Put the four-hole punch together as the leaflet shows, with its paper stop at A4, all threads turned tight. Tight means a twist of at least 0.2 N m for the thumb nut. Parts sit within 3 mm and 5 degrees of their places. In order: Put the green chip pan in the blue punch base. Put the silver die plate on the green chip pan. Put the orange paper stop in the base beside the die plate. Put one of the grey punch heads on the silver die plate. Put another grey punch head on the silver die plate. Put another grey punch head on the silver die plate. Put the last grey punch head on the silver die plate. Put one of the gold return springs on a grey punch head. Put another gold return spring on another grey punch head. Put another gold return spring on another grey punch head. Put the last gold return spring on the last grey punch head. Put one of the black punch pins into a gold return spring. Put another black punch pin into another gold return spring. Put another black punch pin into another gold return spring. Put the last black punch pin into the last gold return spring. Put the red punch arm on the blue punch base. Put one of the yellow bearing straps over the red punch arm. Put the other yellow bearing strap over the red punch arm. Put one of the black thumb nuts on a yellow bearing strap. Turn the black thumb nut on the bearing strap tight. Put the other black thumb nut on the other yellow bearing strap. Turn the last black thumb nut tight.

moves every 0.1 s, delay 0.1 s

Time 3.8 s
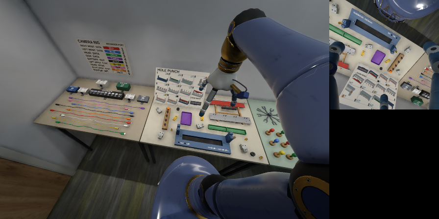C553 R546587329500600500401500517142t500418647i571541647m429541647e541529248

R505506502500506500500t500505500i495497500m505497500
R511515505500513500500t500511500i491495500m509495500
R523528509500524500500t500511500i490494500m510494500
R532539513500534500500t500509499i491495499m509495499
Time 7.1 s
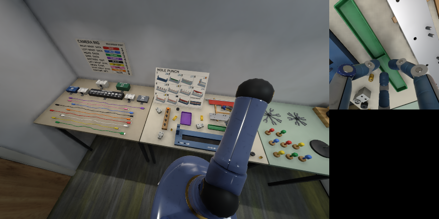C553 R615680358500600500594500533018t500483647i515509646m485508646e569564316

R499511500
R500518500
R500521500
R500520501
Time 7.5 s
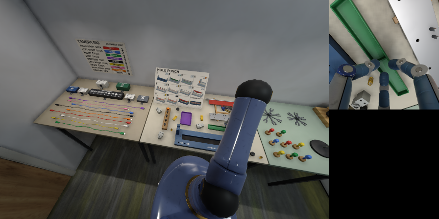C553 R615687358500600500594500533018t500483647i515509646m485508646e571568318

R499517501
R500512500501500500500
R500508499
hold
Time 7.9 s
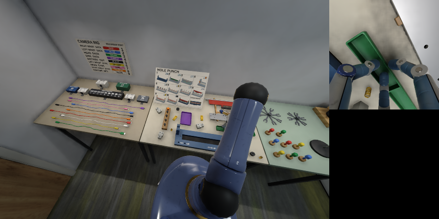C553 R615693358500600500594500533018t500483647i515509646m485508646e573571320

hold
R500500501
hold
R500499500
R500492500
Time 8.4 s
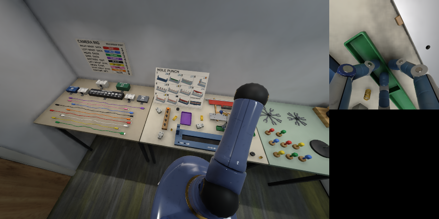C553 R615693358500600500594500533018t500483647i515509646m485508646e573572320

R501484499500501500500
R503478497500507500500
R507477495500515501500
R512484493500525501500
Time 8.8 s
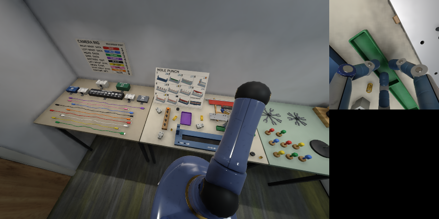C553 R617685357500600501597500523018t500483647i515509646m485508646e571567317

R517494491499533500500
R518499490499538500500
R518500490500539500500
R518500489500538500500
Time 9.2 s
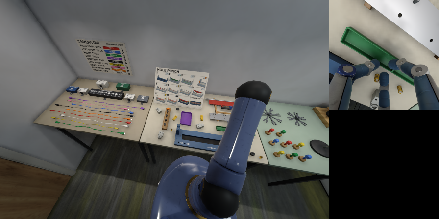C553 R623683353499600500597501477018t500483647i515509646m485509646e572569318

R516499490500534500500
R511500493499524500500
R507500496499514499500e498506505
R503500499500506499500e497503503
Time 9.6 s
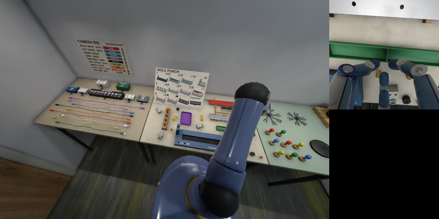C553 R629683350499600499577500437018t500483647i515509646m485509646e572571320

hold
R500500499500500500500
hold
hold
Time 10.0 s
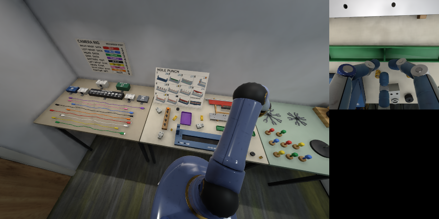C553 R629683350499600500576500436018t500483647i515509646m485509646e572571320

hold
R500504500
R500509500
R501513499500501500500
R501516499
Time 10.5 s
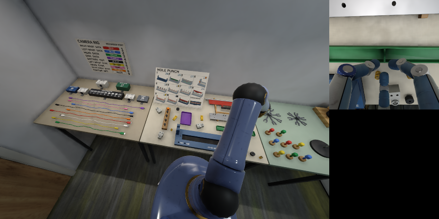C553 R629686350499600500576500435018t500483647i515509646m485509646e573573321

R500516499
R500514500
R500509500
R500505500
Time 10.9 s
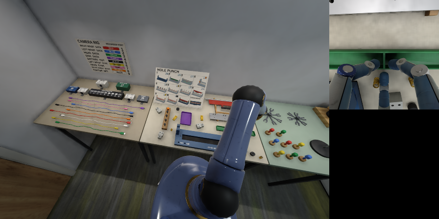C553 R630692349499600500576500435018t500483647i515509646m485509646e574576322

R500502500
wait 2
Rt500503500i498499500m502499500
Rt500505500i496497500m504498500
Rt500505500
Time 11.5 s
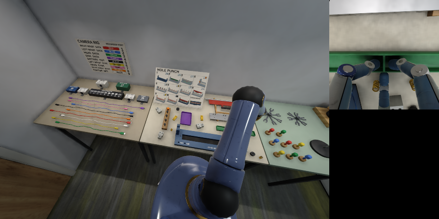C553 R630693349499600500576500435014t500485647i513508647m487508647e574577322

Rt500505500i496497500m504497500
Rt500505500i496498500m504497500
Rt500505500i496498500m504497500
Rt500501500i495497500m500500499
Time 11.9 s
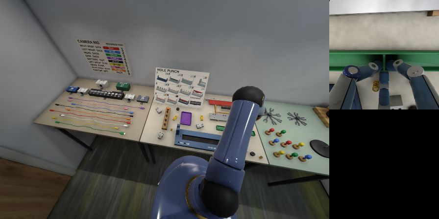C553 R630693349499600500576500435006t500490647i510505647m490506647e574577322

Rt500503498i496498498m505497497
Rt500507496i492495494m510494494
Rt500511494i489494492m514492492
hold
Ri489494493
hold
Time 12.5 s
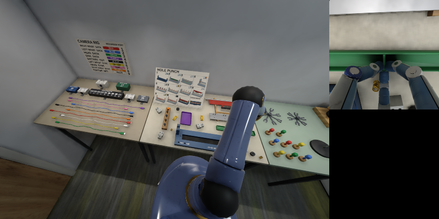C553 R630693349499600500576500435003t500491646i508504646m491505646e574577322

Ri488493493
hold
R500499500i488493492m513492492
R500495500t500511495
R500489499t500511494
R499479499
R498469499
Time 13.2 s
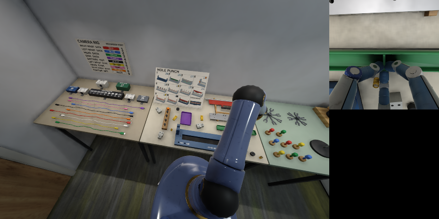C553 R629686349500600500576500435003t500492646i508505646m491505646e573574321

R491463498
R484461495
R473462492
R464463489
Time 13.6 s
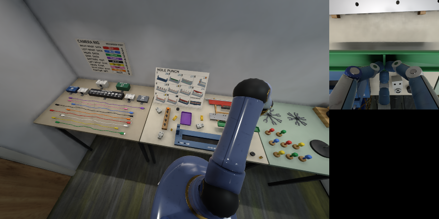C553 R621670347500600500576500435003t500492646i508505646m491505646e565561315

R458470488
R456479488
R456489488
R457496488
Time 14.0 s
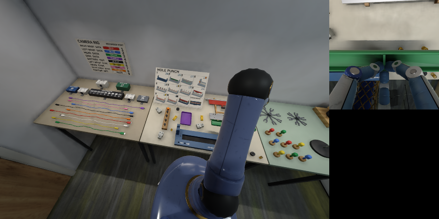C553 R605663342500600500576500435003t500492646i508505646m491505646e552549306

R457499488499499501500
R456500488
R456500487
R457501488
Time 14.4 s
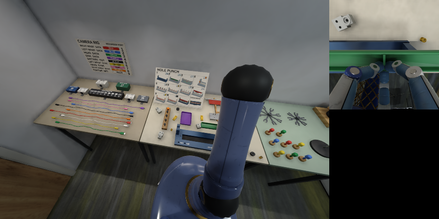C553 R586662337500600500577500436003t500492646i508505646m491505646e543542299

R457503488
R457507488
R462515489499499501500
R469522491
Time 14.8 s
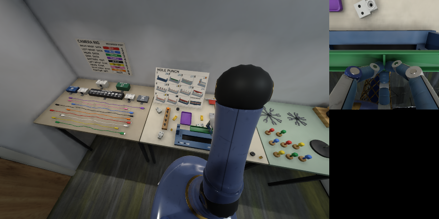C553 R569666332500600500577500436003t500492646i508505646m491505646e536539294

R480527495499500500500
R489529497
R496529499
R499526500
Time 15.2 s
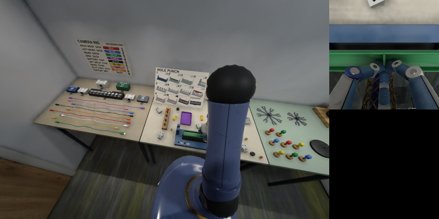C553 R563678330500600498577499436003t500492646i508505646m491505646e535544302

R500519500
R500512500
hold
Rm513491491
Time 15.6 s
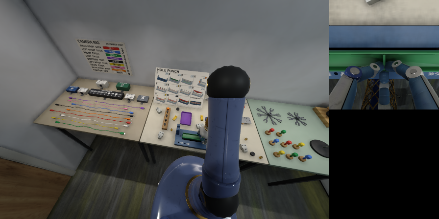C553 R562684330500600498577499436003t500492646i508505646m491505646e538548306

hold
R500500500
R500500500499500501500
R500501500496500502500
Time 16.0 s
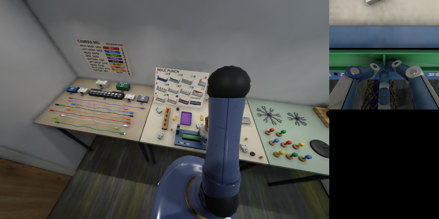C553 R562684330499600497577499436002t500491646i508504646m491505646e538548307

R501502501492500502500
R501504500492500502500e488513514
R500505500494500501500e492511512
R500505499496500501500e498508508
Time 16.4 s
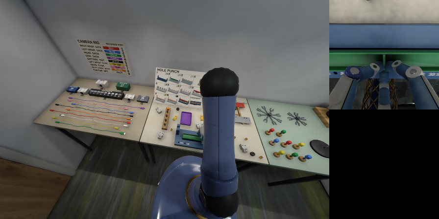C553 R563686330497599488577495436002t500491646i508504646m491505646e535552311

R500505500e501505506
R500506500500500500500e501504504
R500505500
R500505500
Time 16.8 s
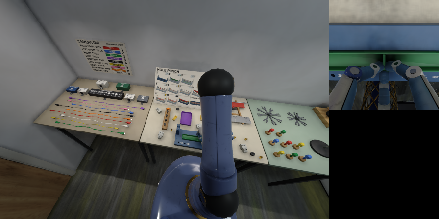C553 R563688330496599486577494437002t500491646i508504646m491505646e535554314

R500505500
R500499500
Ri487493492m512491493
hold
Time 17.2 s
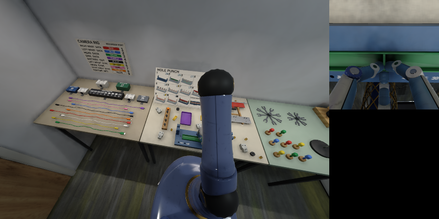C553 R562689330496599486577494437003t500492646i508505646m491505646e535555314

R500500500
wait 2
R499498500
R499497500
hold
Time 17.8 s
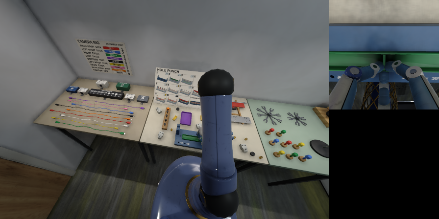C553 R562688330496599487577494436003t500492646i508505646m491505646e535554313

R500499500
hold
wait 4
R501500499
hold
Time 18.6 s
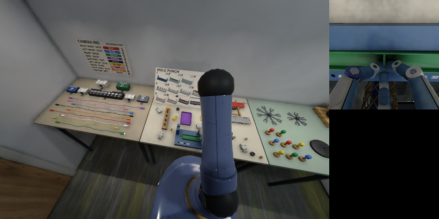C553 R563688330496599487577494437003t500492646i508505646m491505646e535554313

hold
R500499500
Ri488492492m497502500
hold
Rm497502500
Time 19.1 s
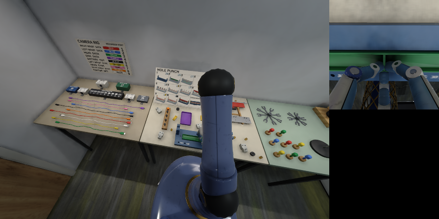C553 R563688330496599487577494437004t500492646i507505646m488507646e535554313

Rm497501500
Rm497501500
Rm496502500
Rm496503501
Rm495503501
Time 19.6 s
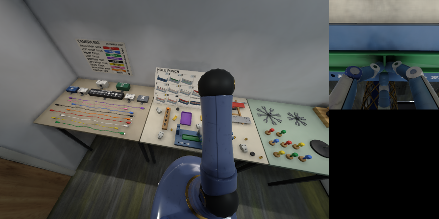C553 R563688330496599487577494437007t500492646i507505646m484509646e535554313

hold
hold
Rm497502499
Rm493504502
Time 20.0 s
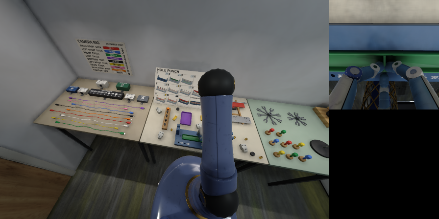C553 R563688330496599487577494437010t500492646i507505646m481511647e535554313

Rm493504502
Rm493504502
Rm493504501
Rm493504501
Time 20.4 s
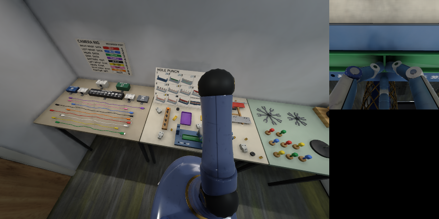C553 R563688330496599487577494437017t500492646i507505646m472516649e535554313

Rm493504501
Rm493504501
hold
hold
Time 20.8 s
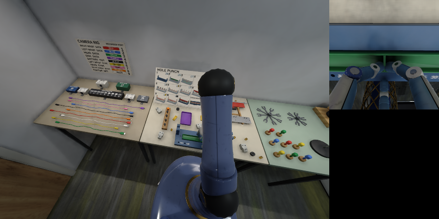C553 R563688330496599487577494437023t500492646i507505646m464521650e535554313

Rm496503499
Rm493504500
Rm493504500
Rm493504500
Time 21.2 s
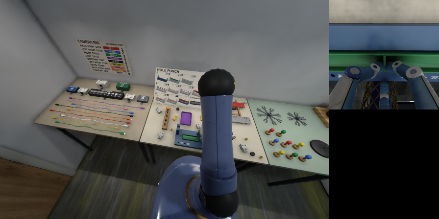C553 R563688330496599487577494437027t500492646i507505646m459524650e535554313

Rm494503499
Rm495503499
Rm495503499
hold
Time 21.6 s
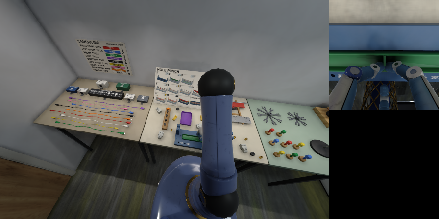C553 R563688330496599487577494437032t500492646i507505646m452528649e535554313

hold
R500501499
R499503499499500501500
R499505498498500501500
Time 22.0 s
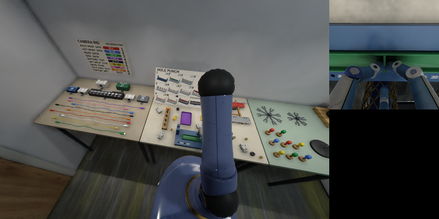C553 R562688330496599486577494437034t500493646i507506646m450529649e535554314

R500498499499500500500
hold
hold
hold
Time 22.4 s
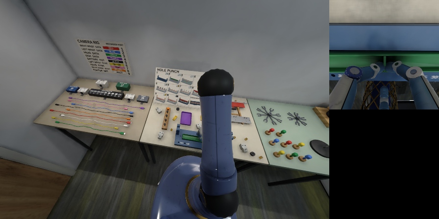C553 R562688330496599486577494437034t500493645i507506646m450529649e535554314

hold
hold
R500500499m495503499
hold
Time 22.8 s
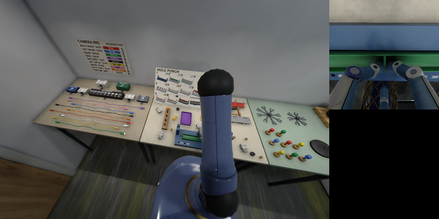C553 R562688330496599486577494437034t500493645i507506646m449530649e535554313

Rm495503498
Rt500508496m495502498
Ri490492494
hold
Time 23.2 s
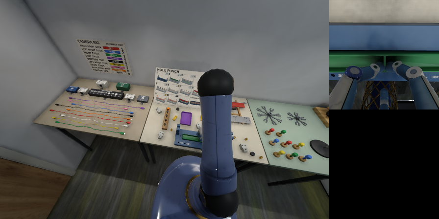C553 R562688330496599486577494437039t500493645i507506646m443533647e535554313

hold
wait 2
R500501499501500500500
R499502499504500498500
R499503499506500498500
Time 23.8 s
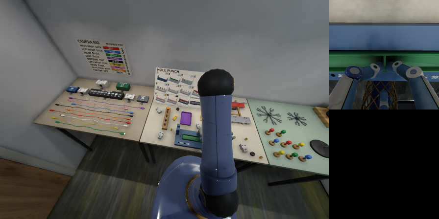C553 R562688330497599488577495436040t500493646i507506646m442533646e535554313

R500504499505500498500
R500505500503501499500
R500505500
R500505500
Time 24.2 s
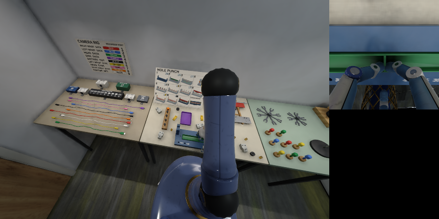C553 R562690330499600493577497436040t500493645i507506646m442533646e537553313

R500505500
R500504500
hold
R500500500
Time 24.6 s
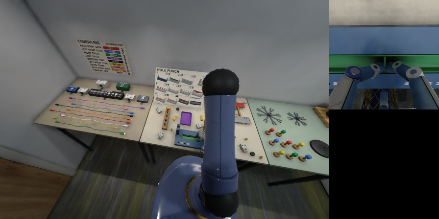C553 R562692330499600493577497436039t500493645i507506646m442533646e538554314

hold
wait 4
R500500501500499500500t500505497i494494496
Rt500501499i498499499
Rt500499500i501500500m499500500
